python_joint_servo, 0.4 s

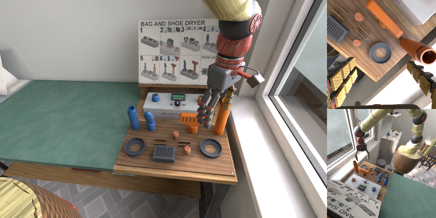R joints 32 28 25 77 0 50 -95, 590 -343 156, 0 1 -100, 89 -45 -1, 104. Torso joints 271. Base. Camera 182 -359 517, 67 34 -66, 42 -91 -5
arm.servo_j([0.553, 0.493, 0.434, 1.341, 0.008, 0.875, -1.663])
arm.gripper.move(0.104)
torso.move(0.271)
base.move(0.000, 0.000, 0.000)

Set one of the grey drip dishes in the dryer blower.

arm.servo_j([0.567, 0.599, 0.497, 1.319, -0.005, 0.718, -1.669])
